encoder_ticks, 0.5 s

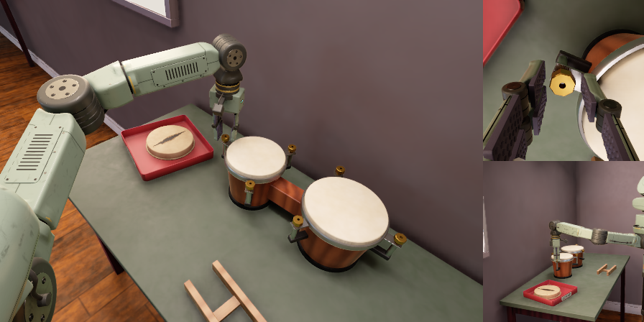R joints -17 101 86 72 81 97 133, 799 -211 176, 0 0 -100, -17 -99 0, 34. Torso joints 621. Base. Camera 122 -303 697, 74 4 -68, 12 -99 7
1858,3198,3025,2869,2965,3155,3564,34,621,0,0,2048

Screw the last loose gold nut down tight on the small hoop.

1857,3220,3054,2870,2936,3133,2915,30,621,0,0,2048
